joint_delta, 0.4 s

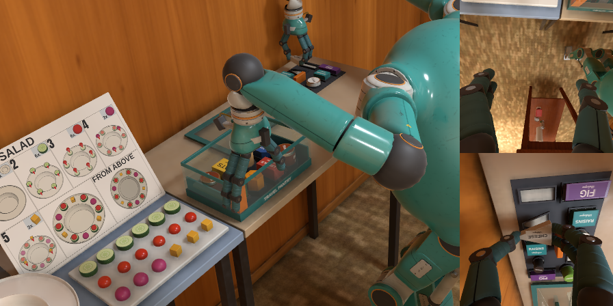R joints 114 52 -98 63 110 -78 -147, 627 -228 62, -1 0 -100, -100 3 1, 45, tips 0 -33 145, 12 29 147, -12 30 146. L joints -65 63 107 111 -69 115 -101, 105 577 254, 0 0 -100, -1 -100 0, 126, tips 0 75 145, 12 -74 147, -12 -74 147. Torso joints 431. Base. Camera -562 1269 960, 61 -58 -55, -74 -67 -12

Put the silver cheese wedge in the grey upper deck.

R489498501500495509505485t500514497i500488497m500489498
